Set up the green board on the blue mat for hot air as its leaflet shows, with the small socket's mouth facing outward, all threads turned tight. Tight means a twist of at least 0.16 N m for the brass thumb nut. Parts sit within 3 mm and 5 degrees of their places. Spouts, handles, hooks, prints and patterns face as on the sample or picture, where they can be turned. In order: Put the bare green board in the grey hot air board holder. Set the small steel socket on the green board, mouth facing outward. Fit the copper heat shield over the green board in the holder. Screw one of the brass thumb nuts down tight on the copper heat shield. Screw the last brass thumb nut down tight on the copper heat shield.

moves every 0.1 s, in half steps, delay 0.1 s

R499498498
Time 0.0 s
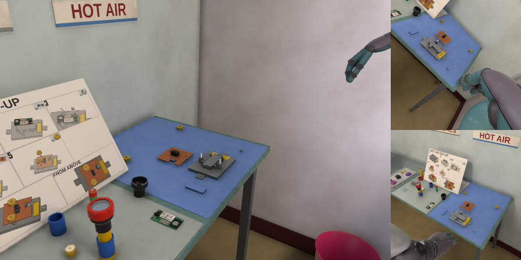C524 R617546438500600500406500535096t515488623i521606624m504606625r487607622l472604602e641418388

B502498504
B507493514
B513486527
R497502503 B520479540
B527473551
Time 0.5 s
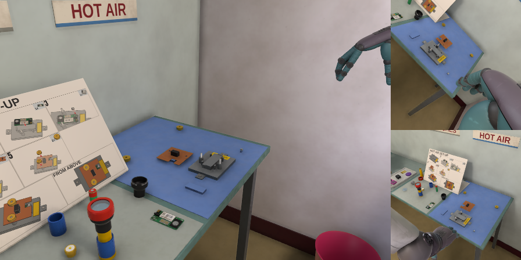C524 R609546442500600500405500530096t515488623i521606624m504606625r487607622l472604602e637418392

B532468560
B535465567
B537464572
B539463574
B539463574
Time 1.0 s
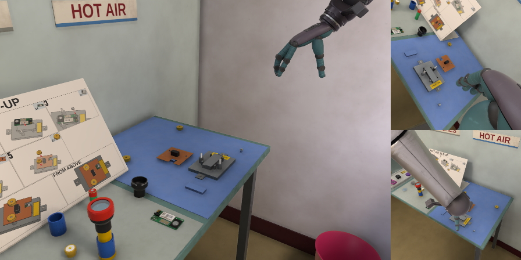C524 R569546456500600500400500506096t515488623i521606624m504606625r487607622l472604602e610418413

B537465571
B534468565
B530471557
B524476547
B518482536
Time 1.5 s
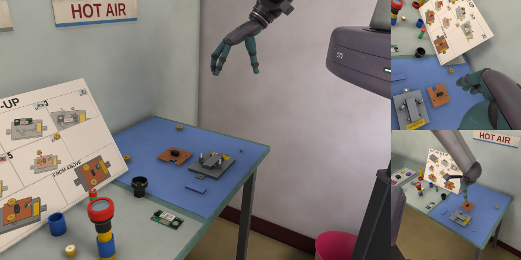C524 R527546459500600500402500481096t515488623i521606624m504606625r487607622l472604602e576418428

B511488523
B504495510
hold
hold
hold
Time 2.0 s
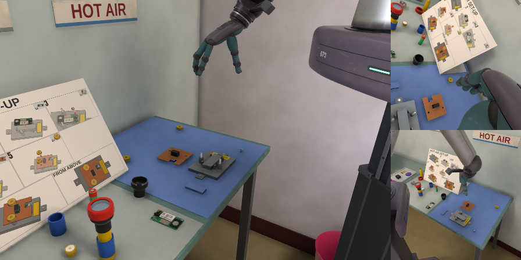C524 R518546457500600500403500475096t515488623i521606624m504606625r487607622l472604602e566418430

hold
hold
hold
hold
hold
Ri499500500m500495500r500499500
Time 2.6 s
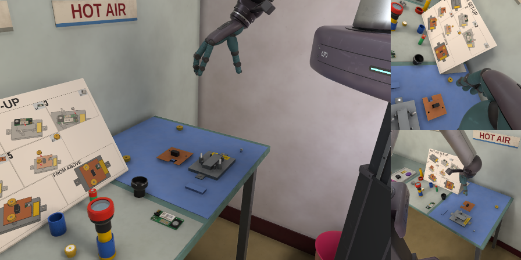C524 R518546458500600500403500475096t515488623i521606624m504606625r487607622l472604602e566418431

Ri497500500m500471496r500482501l500495503
Ri495500500m501447477r501452490l503467506
Rm502449460r502439461l507440489
Ri497500500m502471457r502459450l507445459
Rm501491473r501485464l502473455
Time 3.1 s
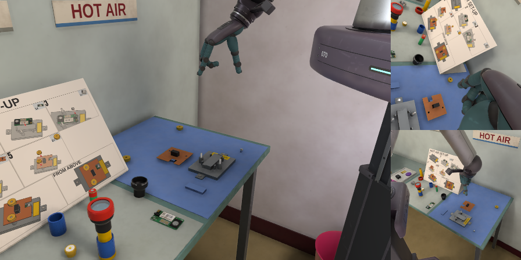C524 R518546458500600500403500475073t515488623i516604624m505548593r489546596l477552600e566418431

Rm500499490r501498482l501496474
Rm500499497l500501491
Rt500504501i500493501r500500495l501501496
R498500494500498500500t500512501i500484500
R495502485500496500500t500514501i500485497
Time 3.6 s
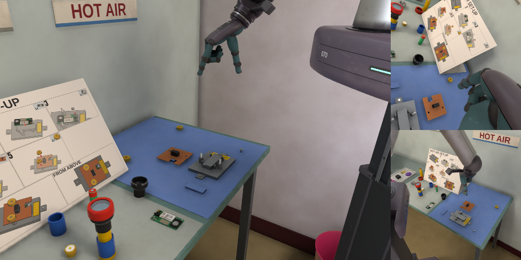C524 R518546458500600500403500475066t515491624i515600625m506543575r490540566l479539561e566418431

R483506461500488500500t500512498i500487488
R470512434500478500500t500510493i501488484
R452518398500466500500t500512484i500496492
R439524370502456499500t500510485i500497494e460506494
R431526352502450499500t500508498i501494496m500500499r500500499l500500499e450510495
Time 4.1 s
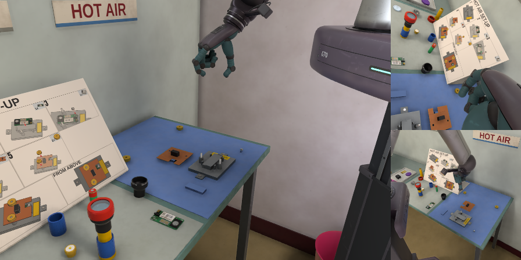C524 R512549446500600500407500462033t516513613i516580611m506543575r490540566l479539560e563418430

R428528342502448499500t500497503i501498498r501500500e441514494
R427528339500446500500t500501498i500499499e427520490
R426530337499446498500t500500494i499503500r500500501e417524485
R427530339500446500500m500500501e409528479
R429528344500448500500e405530472
